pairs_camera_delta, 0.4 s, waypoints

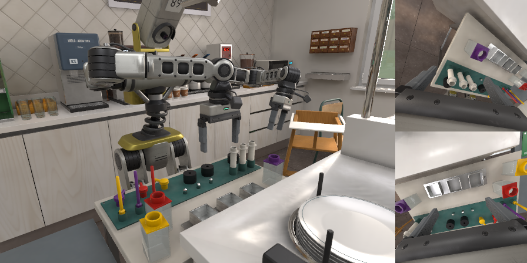R 66 34 711, 2 95 30, -81 19 -56, 110. L 310 -18 968, -22 96 15, -56 0 -83, 110. Base. Camera 1279, -2 -95 -30

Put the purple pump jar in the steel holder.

R: position x=+0 y=+0 z=+0 rotation rx=+0.0 ry=+0.0 rz=-0.1 | L: position x=-27 y=+1 z=-92 rotation rx=+6.8 ry=+13.4 rz=-9.5 | base forward=+0 left=+0 turn_left=+0.0
